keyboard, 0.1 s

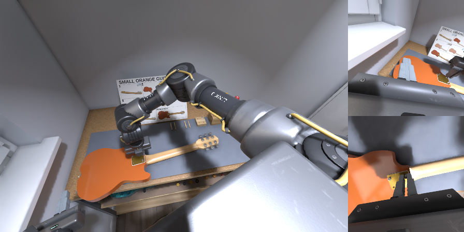R -166 658 329, -2 100 9, 96 0 30, 8. L -365 527 110, -45 26 85, 88 0 47, 0. Base. Camera 749, 0 75 66, 100 0 0

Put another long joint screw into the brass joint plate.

R> f1 x8
